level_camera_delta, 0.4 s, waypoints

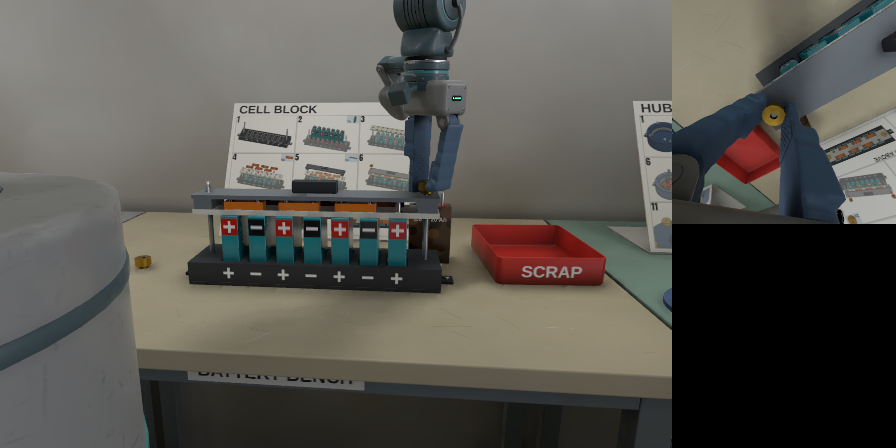R 126 128 746, -1 100 0, -57 -1 82, 24. Base. Camera 1079, 0 25 97, 100 1 0

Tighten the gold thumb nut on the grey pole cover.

R512499501499609499476 B500500500
